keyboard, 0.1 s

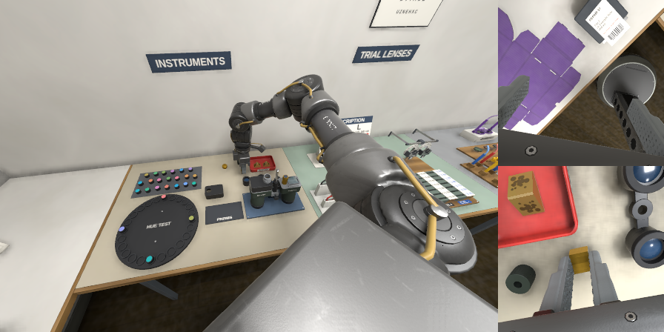R -27 579 574, 0 100 0, 17 0 -98, 19. L -613 196 -164, 0 100 0, 78 0 63, 110. Base. Head -39 44. Camera 1465, 0 70 72, 100 0 0

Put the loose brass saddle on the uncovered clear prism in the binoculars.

R> d7 r16 s6 x19
